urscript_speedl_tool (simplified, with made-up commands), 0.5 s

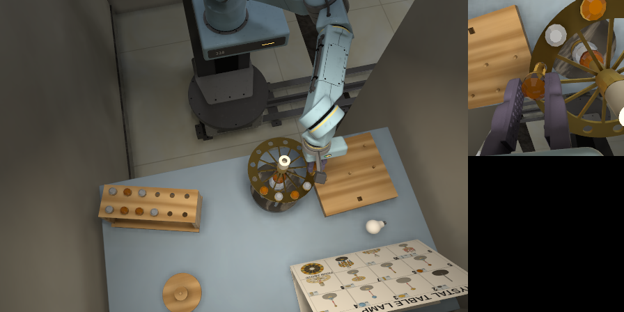R 193 914 307, 5 95 -30, -98 -1 -20, 21. Base. Camera 1947, -2 94 35, 100 2 0

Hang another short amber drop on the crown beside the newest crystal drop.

speedl(in_tool([-0.026, 0.000, 0.078, 0.00, 0.00, 0.00]), a=5)
rq_move(255)
set_base([0.000, 0.000, 0.000])
